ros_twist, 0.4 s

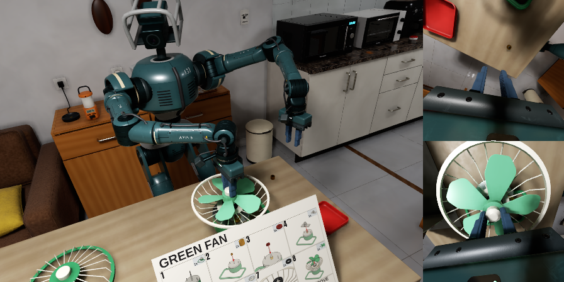R 578 -92 166, 0 0 -100, -99 13 0, 29. L 549 236 198, 0 0 -100, -100 -5 0, 28. Base. Camera 1121 -482 759, -72 45 -52, 57 81 -9

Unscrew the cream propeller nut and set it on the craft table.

right_twist: {linear: {x: 0.000, y: 0.000, z: 0.000}, angular: {x: 0.00, y: 0.00, z: 2.03}}
right_gripper: {position: 0.001}
left_twist: {linear: {x: 0.000, y: 0.000, z: 0.000}, angular: {x: 0.00, y: 0.00, z: 0.00}}
left_gripper: {position: 0.028}
cmd_vel: {linear: {x: 0.000, y: 0.000}, angular: {z: 0.000}}
